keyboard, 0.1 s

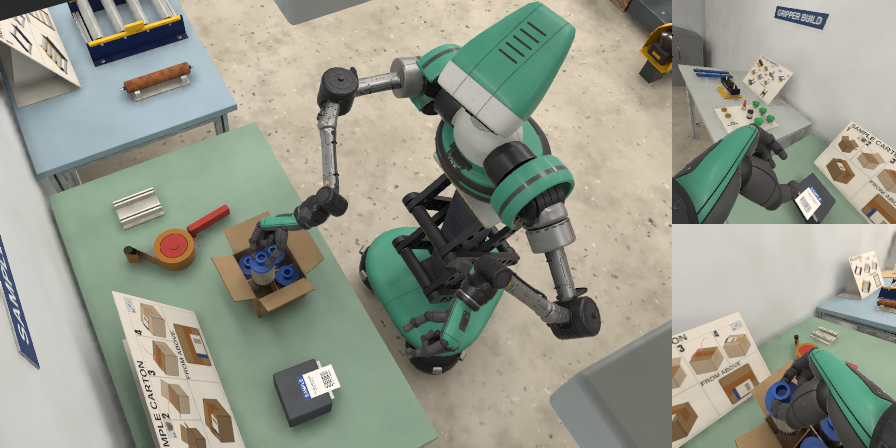R -115 1338 705, -33 71 -62, -88 1 47, 12, tips 16 29 124, 16 65 125, 7 45 62, -10 43 56, -22 41 51. L 213 1251 474, -82 57 -4, -5 0 100, 20, tips 15 -22 124, 15 -71 126, 6 -43 74, -10 -40 66, -21 -39 60. Base. Camera 1577, 4 86 51, 100 -5 0

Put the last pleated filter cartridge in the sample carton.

R> x12
